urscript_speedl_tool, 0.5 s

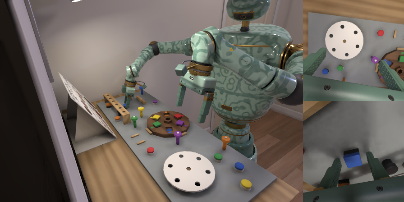R -180 513 1004, -27 96 -7, 26 1 -96, 54. L 108 296 513, -21 97 -9, -42 0 91, 110. Base. Camera 550, -2 45 89, 100 5 0

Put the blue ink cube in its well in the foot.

speedl(in_tool([-0.001, 0.000, -0.002, 0.00, 0.00, 0.00]), a=5) # right
rq_move(209) # right
speedl(in_tool([0.000, 0.000, 0.000, 0.00, 0.00, 0.00]), a=5) # left
rq_move(0) # left
set_base([0.000, 0.000, 0.000])
